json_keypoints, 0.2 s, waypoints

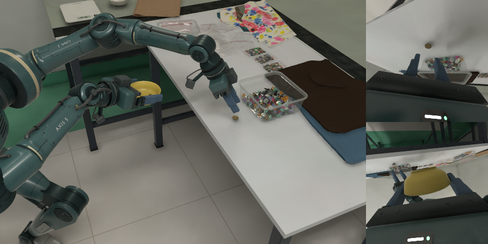R 450 310 125, 34 86 -38, -93 37 1, 98. L 691 429 59, 50 11 -86, -22 97 -1, 36. Camera 863 -430 723, -28 71 -65, 93 37 0
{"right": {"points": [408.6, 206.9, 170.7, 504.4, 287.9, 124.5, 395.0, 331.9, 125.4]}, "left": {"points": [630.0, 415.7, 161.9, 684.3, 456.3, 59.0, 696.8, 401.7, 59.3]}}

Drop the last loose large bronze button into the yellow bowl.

{"right": {"points": [408.5, 207.0, 170.6, 499.8, 289.7, 124.5, 399.6, 330.2, 125.3]}, "left": {"points": [633.8, 417.6, 136.3, 690.4, 459.3, 35.0, 702.9, 404.7, 35.0]}}
